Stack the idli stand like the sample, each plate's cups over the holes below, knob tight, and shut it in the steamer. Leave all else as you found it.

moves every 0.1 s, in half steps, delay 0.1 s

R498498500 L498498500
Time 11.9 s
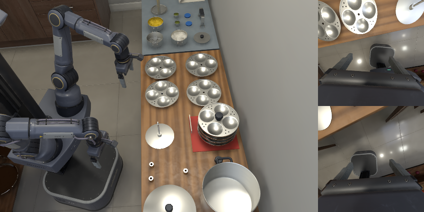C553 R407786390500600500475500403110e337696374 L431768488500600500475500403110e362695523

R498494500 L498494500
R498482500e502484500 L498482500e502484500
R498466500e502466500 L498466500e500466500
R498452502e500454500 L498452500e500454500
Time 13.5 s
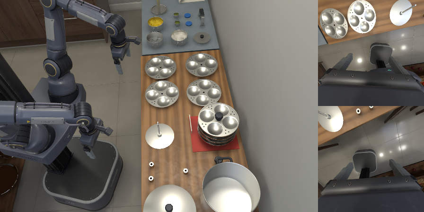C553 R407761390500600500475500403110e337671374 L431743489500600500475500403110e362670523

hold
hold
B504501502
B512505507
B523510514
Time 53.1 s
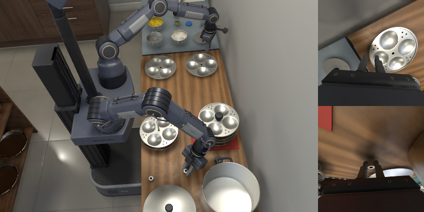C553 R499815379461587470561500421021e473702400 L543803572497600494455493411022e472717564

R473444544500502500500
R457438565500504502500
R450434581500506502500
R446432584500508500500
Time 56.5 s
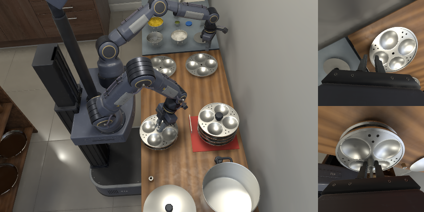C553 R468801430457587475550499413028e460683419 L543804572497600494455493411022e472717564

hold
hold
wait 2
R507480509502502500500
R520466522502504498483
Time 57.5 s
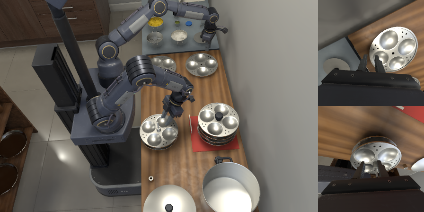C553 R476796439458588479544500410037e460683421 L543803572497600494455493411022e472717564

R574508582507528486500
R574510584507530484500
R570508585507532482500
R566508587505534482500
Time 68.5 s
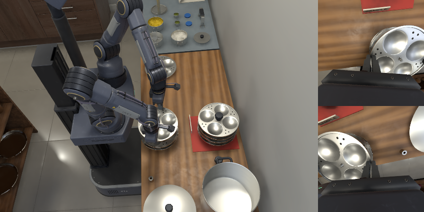C553 R465788407501600506486506401005e414669398 L472788454500600494485494401005e446677511

R498506502 L498506502
hold
hold
hold
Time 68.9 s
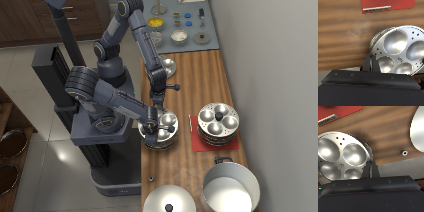C553 R465789407501600506486506401005e416669398 L472789454500600494485494401005e446678510

hold
hold
R498498504 L498498504
R498498506 L498498506
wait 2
R498514502 L498514502
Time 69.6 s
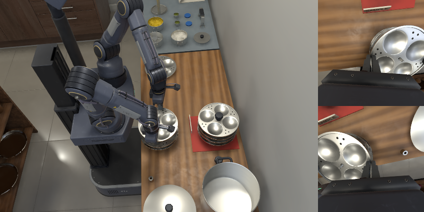C553 R465789408501600506486506401005e416669398 L472789454500600494485494401005e446678511

R498528500 L498528500
R498530500 L498532500
R498522500 L498522500
R498514502 L496514502
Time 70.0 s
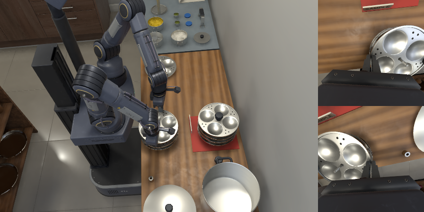C553 R465794408501600506486506401005e421669400 L472794454500600494485494401005e448680508

R498510502500500500514 L498510502500500500514
L498506502
hold
hold
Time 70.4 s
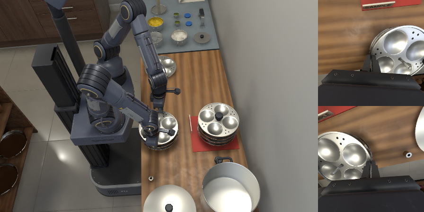C553 R465796408501600506486506401005e425670401 L472796454499600494485494401005e449681507

hold
hold
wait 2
R498484498 L498484506
R495470488500496504523 L497468514500498500503
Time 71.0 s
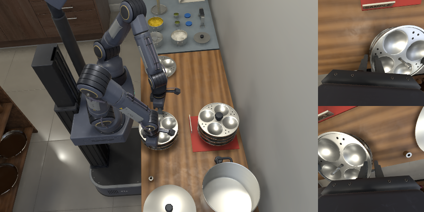C553 R465796408501600506486506401019e425670401 L472796454499600494485494401019e449681507

R489474459499480516500 L491460543500492500500
R483492433498462530500 L486466577500486500500
R482512422495452538500 L485484599500480500500
R480524420491448539500 L482498611500476500500
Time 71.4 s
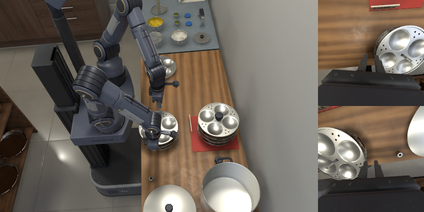C553 R463792400490599505498505400024e424670400 L470789462500600494490494401022e444676515

R480530424487448539500 L480510613500472500500
R481532424483448537500 L478514613500470500500
R485532425484454531500 L478516615500470500500
R489528433484462523500 L480516615500468500500
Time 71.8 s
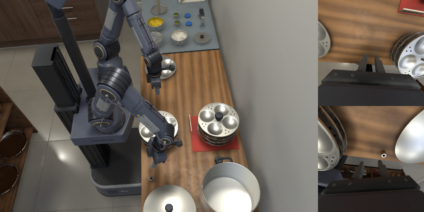C553 R460798383464593489534502406042e443676401 L467791485501600494509493401022e437671529

R490522451489478513500 L480516613502466500500
R494514469 L480516611502466502500
R497506486 L480516613500468500500
R498500496500500500500 L480516613500468500500
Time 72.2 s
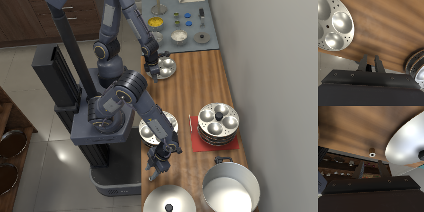C553 R458803373457587476550500413042e453682402 L463794505502600494529494405022e430670540

L480518613502468500500
L482518613502468500500
L482516613502470500500
L480516611500472500500
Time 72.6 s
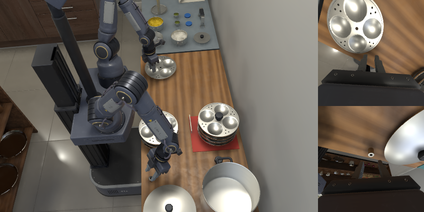C553 R458803372456587476550500413042e453682402 L459798531503600494553493415022e424670549

L482516615500472500500
L482516611502476500500
L485514595502482500500
R498500500 L486512579502486500500
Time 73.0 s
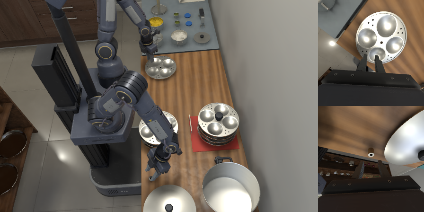C553 R458803372457587476550500413042e453682402 L455801554504600494568493427022e420672556

L490508555
L494504534
L497500516
hold
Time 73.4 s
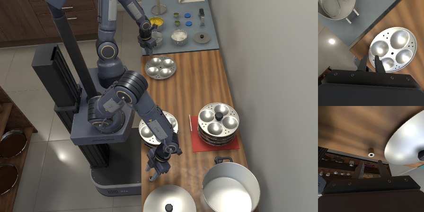C553 R458803372457587476550500413042e454682402 L453803566504600495572494431022e421673560

hold
hold
L498500500500498500500
hold
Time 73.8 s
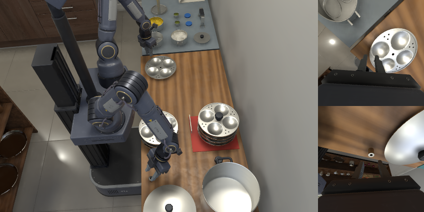C553 R458803372457587476550500413042e454682402 L453803567504600496572494431022e421673560

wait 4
L498498498
R498500498
L498500498
hold
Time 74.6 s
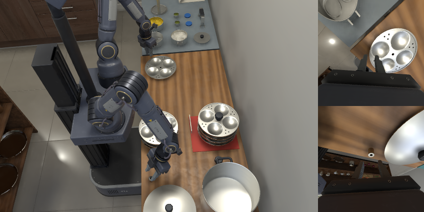C553 R458803372457587476550500413042e454682402 L453803566504600496573494432022e421673559

hold
R498518500
R498536500
R500548498
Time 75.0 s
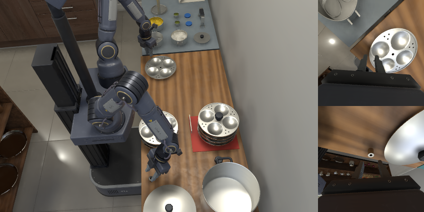C553 R458804372457587475550500413042e455683401 L453804566504600496573494432022e421673560

R500546498
R498538500
R498524500
R498512500 L498498500
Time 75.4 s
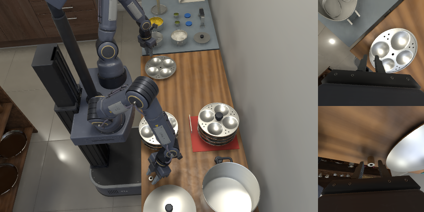C553 R458814371456587476550500413042e463689401 L453804566504600496573494432022e421673560

hold
hold
R498498500500500500460
R498498500500500500460
R498498500500500500460
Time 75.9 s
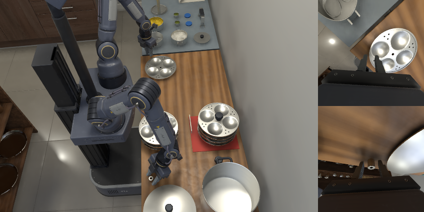C553 R458816371457587476550500413042e464691401 L453803566504600496573494432022e421673559

R498500500500500500462
hold
hold
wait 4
R498482500
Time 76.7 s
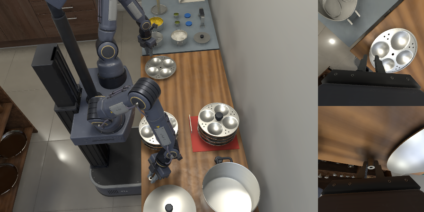C553 R458816371456587475550500413021e464691401 L453803566504600496573494432022e421673559

R500462502
R501434514
R502416528
R504412548
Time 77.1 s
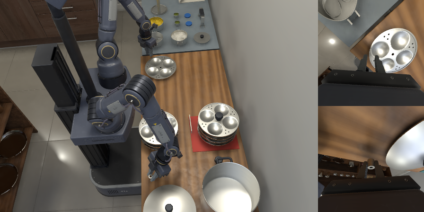C553 R458808372457587476550500413021e458685402 L453803566504600496573494432022e421673559

R507420565500500500500
R512432583
R513444591
R513456597
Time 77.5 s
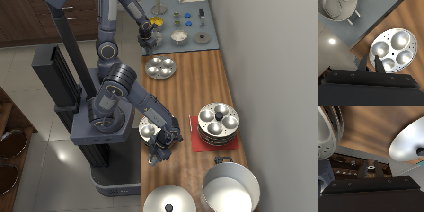C553 R460793383457587475550500413021e444675406 L453803566504600496573494432022e421673559

R515466599
R514470603500500500500e499492538
R514472605
R513472601
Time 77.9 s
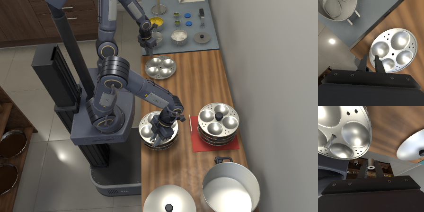C553 R464784406457587475550500413021e441672412 L453803566504600496573494432022e421673559

R513476595
R512482581
R509490563
R505500540
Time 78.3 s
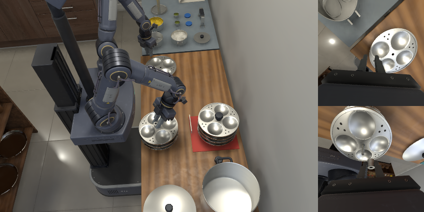C553 R466780423457587475550499413021e442672419 L453803566504600496573494432022e421673559

R501508518
hold
R498502498
R498500498
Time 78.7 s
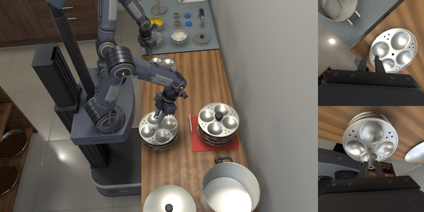C553 R468780431457587475550500413021e444672422 L453803566504600496573494432022e421673560

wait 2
R498502498
R500502496
R500506496
R498510496
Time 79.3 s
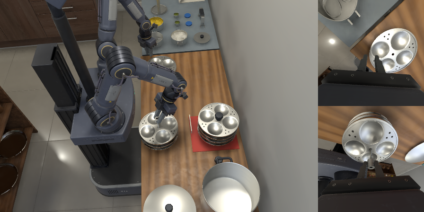C553 R468780431457587475550500413021e444673422 L453803566504600496573494432022e421673560

R498516498
R498524500
R498540500
R498552498
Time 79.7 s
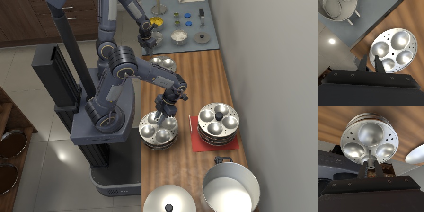C553 R468783430457587475550500413021e447674423 L453803566504600496573494432022e421673560

R498544498
R498530500500500500518
R498514500
hold
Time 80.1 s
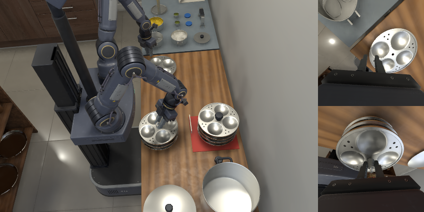C553 R468793430457586475550500413021e453677426 L453803566504600496573494432022e421673560

R500500498
hold
hold
hold
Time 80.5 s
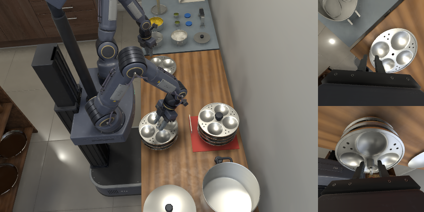C553 R468793430456586475550500413039e454678427 L453803566504600496573494432022e421673560

hold
R498474500500500498500
R500448506502498496483
R502428524504496494500
R507422547507494492500
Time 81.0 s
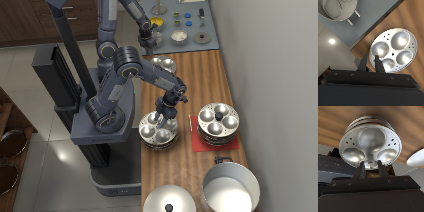C553 R468787431458587475551500414036e450675425 L453803566504600496573494432022e421673560

R513440575507494490500
R517466596509494491500
R518496608509492491500
R520514610511492489500
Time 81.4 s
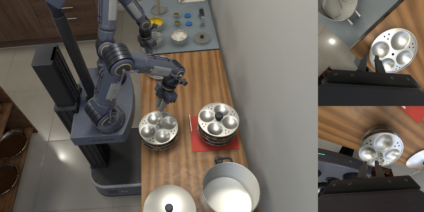C553 R471777445464591478554501416022e443672425 L453803566504600496573494432022e421673560

R518526610511492487500e520516562
R518532608513492487500e519518564
R518536606513490487500
R520536606513490487500
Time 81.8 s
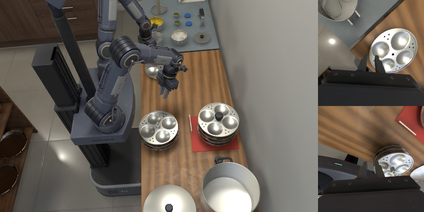C553 R475782470474595483560502420022e447675437 L453803566504600496573494432022e421673559

R520536606515492487500
R518534608515492487500
R518534604515490487500
R518534606513490487500
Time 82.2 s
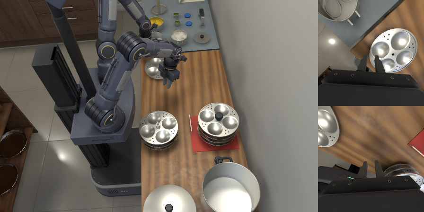C553 R480789493484598491565504424022e451680449 L453804566504600496573494432022e421673559

R519534602513492489500
R518534606513492489500
R518534604513492491500
R519532600511492491500
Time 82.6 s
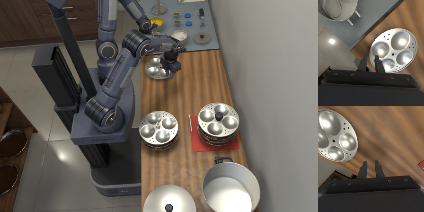C553 R484797514491600498570505429022e454688462 L453804567504600496573494432022e421673559

R516528587511494493500
R511522571
R507514547504498498500
R504508526
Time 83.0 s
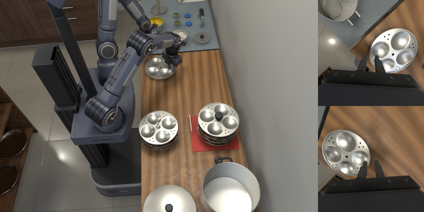C553 R487802532495600503573506432022e456699473 L453804567504600495573494432022e421673559

R501502510502500498500
hold
hold
hold
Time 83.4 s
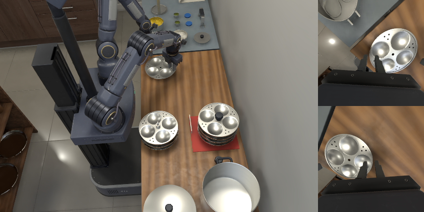C553 R487803534496600504573506432022e456701476 L453804566504600495573494432022e421673559

hold
hold
hold
R498498496
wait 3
R498516498500498500494 L496518496500500500494
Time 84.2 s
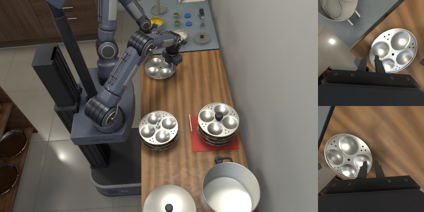C553 R487803534496600504573506432022e456701475 L453804567504600495573494432022e421673559

R496536496 L492536493
R496550496 L492550493500498500500
R496548496 L494546494
R496538498 L496536496
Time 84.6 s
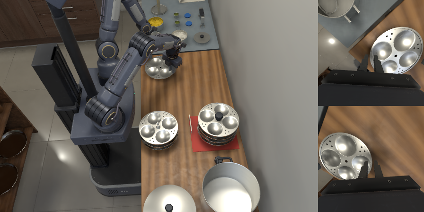C553 R487809534495600504573506432016e458704477 L453810566504600495573494432016e428676562

R496524496 L496522498
R498512498 L498510498
L498502498
hold
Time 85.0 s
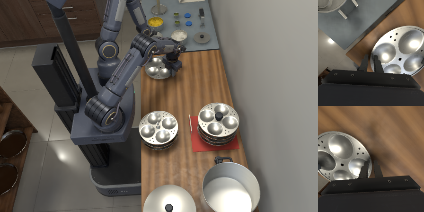C553 R487815533496600504573506432016e459707478 L452815566505600495574494433016e434680565

R498500498500498500484 L498502498500500500484
hold
hold
hold
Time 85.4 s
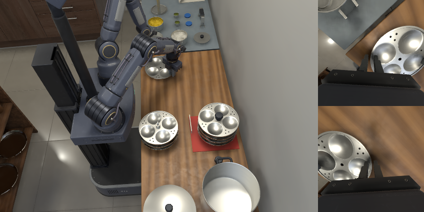C553 R487815534495600504574506433012e459707478 L452815566505600495574493433016e433680565

hold
hold
hold
hold
R498484496 L498488498
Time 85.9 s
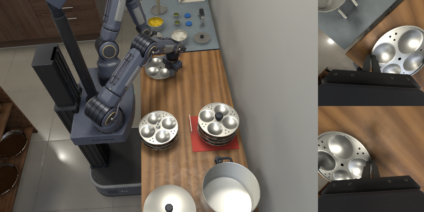C553 R487815534496600504574506433005e459707478 L452815565505600495573493432005e433680565

R497466490500502500500 L500470494
R494442467500506500500 L502446478500506500500
R490434443500510500500 L503432458500510500500
R492434419500514500500 L509432438500514500500
